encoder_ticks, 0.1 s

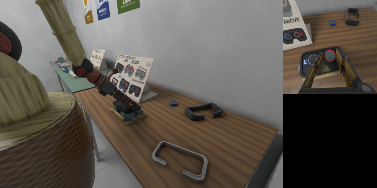R joints -37 -31 89 107 -130 29 -19, 408 158 86, 65 3 -76, 6 -100 2, 46. Torso joints 258. Camera 236 -450 407, 35 85 -41, 91 -40 -6
1623,1693,3060,3265,567,2383,1828,46,258

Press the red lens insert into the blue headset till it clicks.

1621,1692,3049,3274,575,2384,1820,36,258
